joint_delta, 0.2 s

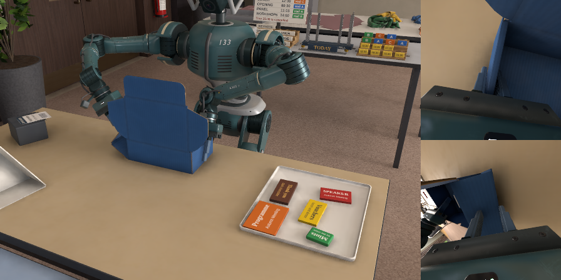R joints 90 62 -98 102 117 -64 30, 448 -198 85, -2 55 -83, 4 -83 -55, 36. L joints 101 32 -120 122 55 -69 102, 441 117 27, 47 4 -88, 4 -100 -2, 18. Torso joints 302. Base. Camera 1532 695 709, -80 -40 -45, -44 90 -1

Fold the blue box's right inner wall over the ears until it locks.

R497469507512493519540514 L488489492493478494519500 B500500500
